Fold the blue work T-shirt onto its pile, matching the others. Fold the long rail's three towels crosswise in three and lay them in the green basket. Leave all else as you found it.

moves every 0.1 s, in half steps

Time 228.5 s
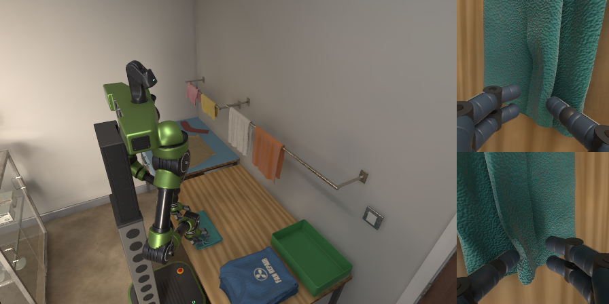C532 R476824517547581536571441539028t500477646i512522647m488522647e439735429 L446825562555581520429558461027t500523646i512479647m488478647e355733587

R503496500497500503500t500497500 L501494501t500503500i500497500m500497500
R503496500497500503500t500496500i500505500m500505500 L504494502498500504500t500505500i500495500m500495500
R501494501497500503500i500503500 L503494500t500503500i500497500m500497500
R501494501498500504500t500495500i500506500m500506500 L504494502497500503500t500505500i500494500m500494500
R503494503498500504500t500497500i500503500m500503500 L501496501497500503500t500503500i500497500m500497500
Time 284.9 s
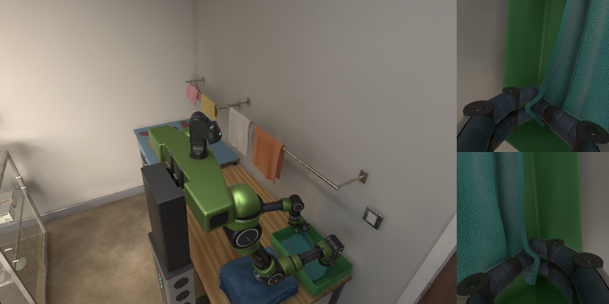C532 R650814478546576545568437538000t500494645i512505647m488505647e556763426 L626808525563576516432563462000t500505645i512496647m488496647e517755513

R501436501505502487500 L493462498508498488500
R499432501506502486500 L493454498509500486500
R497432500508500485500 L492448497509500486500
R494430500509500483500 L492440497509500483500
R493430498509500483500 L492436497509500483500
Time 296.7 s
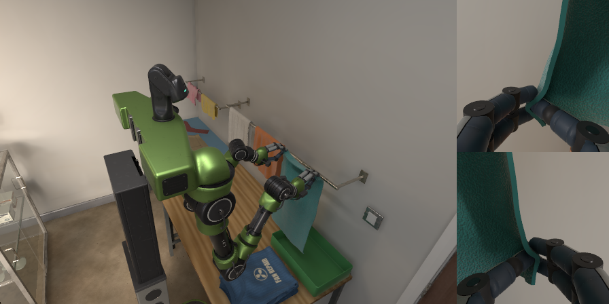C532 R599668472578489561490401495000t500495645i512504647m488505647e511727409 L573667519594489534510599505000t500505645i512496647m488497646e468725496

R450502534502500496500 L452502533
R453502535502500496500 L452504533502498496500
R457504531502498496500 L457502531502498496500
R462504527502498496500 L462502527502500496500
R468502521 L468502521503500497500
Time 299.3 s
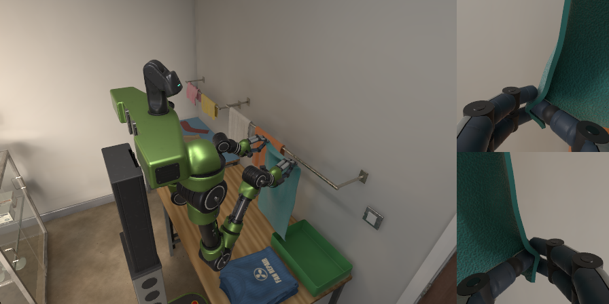C532 R579669496577485561486401493000t500495645i512504647m488505647e495728423 L553668542593485533514599508000t500505645i512496647m488497646e448728512

B500557499
B501560499
B501562499
B500563499
B500562499
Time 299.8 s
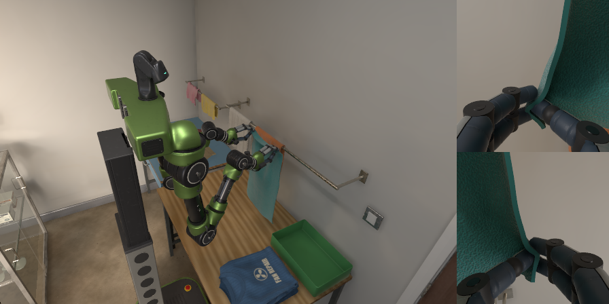C532 R563670525578485561486401493000t500495645i512504647m488505647e479728452 L538668571593485533514599507000t500505645i512496647m488497646e432728541

B500559499
B500555499
B500549499
B500542499
B500534500
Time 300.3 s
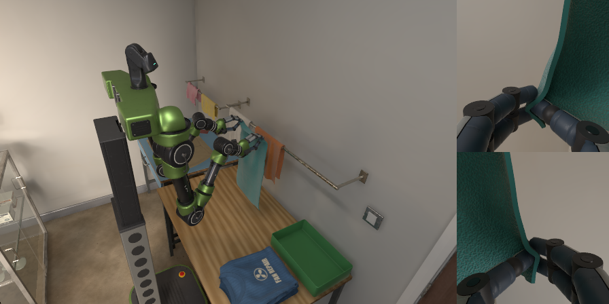C532 R548669551578485561486401493000t500495645i512504647m488505647e465728477 L523668597593485533514599507000t500505645i512496647m488497646e419728566

B500525500
B500516500
hold
hold
hold
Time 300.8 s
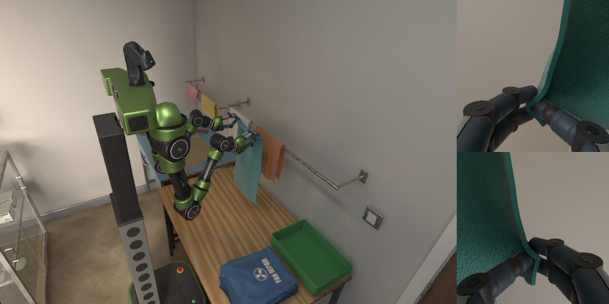C532 R545669557578485561486401493000t500495645i512504647m488505647e462728483 L520668603593485533514599507000t500505645i512496647m488497646e415728573

B500501500
hold
hold
hold
hold
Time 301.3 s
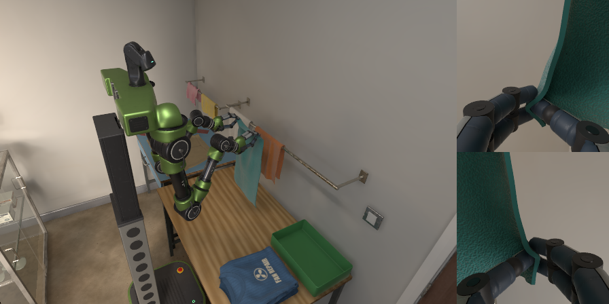C532 R545669557578485561486401493000t500495645i512504647m488505647e462728483 L520668603593485533514599507000t500505645i512496647m488497646e415728573

hold
hold
hold
hold
hold
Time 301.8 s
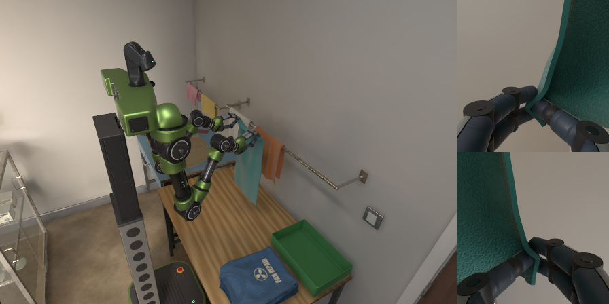C532 R545669556578485561486401493000t500495645i512504647m488505647e462728484 L520668603593485533514599507000t500505645i512496647m488497646e415728573

hold
hold
hold
hold
hold
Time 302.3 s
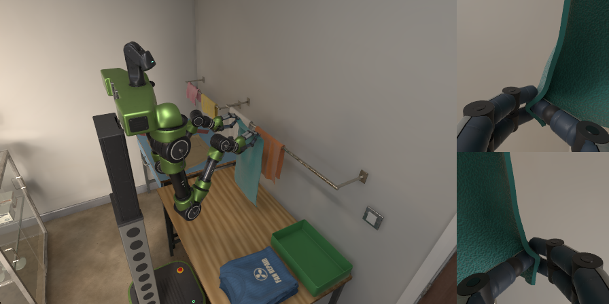C532 R545669557578485561486401493000t500495645i512504647m488505647e462728484 L520668603593485533514599507000t500505645i512496647m488497646e415728573

hold
hold
hold
hold
hold
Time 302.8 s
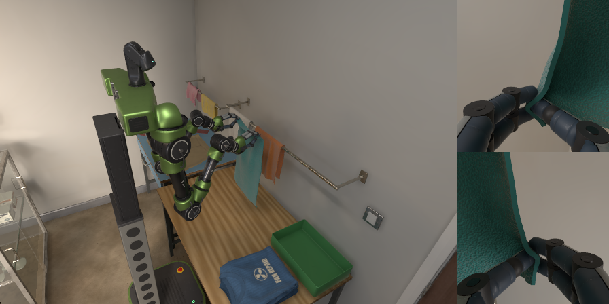C532 R545669557578485561486401493000t500495645i512504647m488505647e462728484 L520668603593485533514599507000t500505645i512496647m488497646e415728573

hold
hold
hold
hold
hold
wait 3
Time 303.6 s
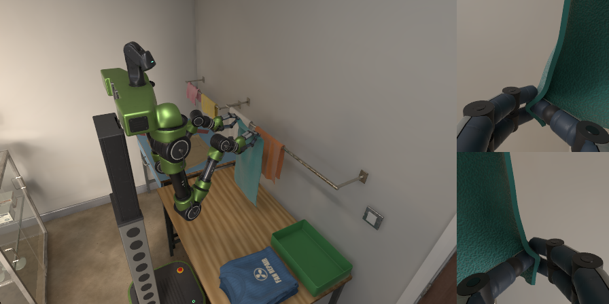C532 R545669557578485561486401493000t500495645i512504647m488505647e462728484 L520668603593485533514599507000t500505645i512496647m488497646e415728573

hold
hold
R497510497499500501500 L496510498499500501500
R496522498498500504500 L496520498498500504500
R496534498497500506500 L494532497497498506500
R494540497498500507500 L493540495497498506500
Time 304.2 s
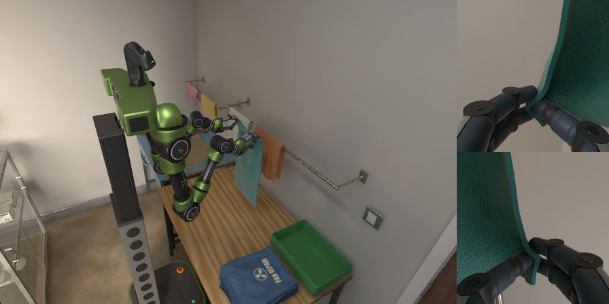C532 R545673556578487561488401494000t500495645i512504647m488505647e460729482 L520672603593487533511599506000t500505645i512496647m488497646e413728573

R493548495497502508500 L492546494495498507500
R490552495495502510500 L489552494497498508500
R489558494494502511500 L488558492495498510500
R485564492494500511500 L485564492494498511500
R483572491494500514500 L482570489492498512500
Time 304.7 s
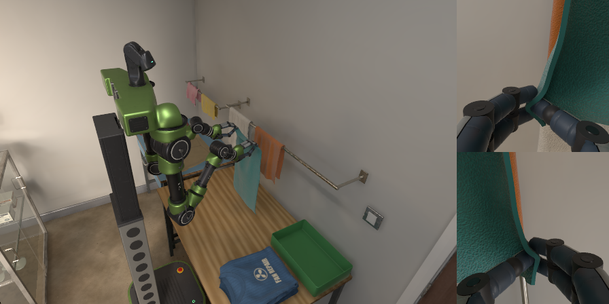C532 R543686555580495560496400498000t500495645i512504647m488505647e455729477 L518684602594495535504600503000t500505645i512496647m488497646e405729571

R479576489492500515500 L478576488492498515500
R474578486491500517500 L472578485491500517500
R467578481491500517500 L467578481489500518500
R461576478489500518500 L461576478489500518500
R457574477489500518500 L459574475491500519500
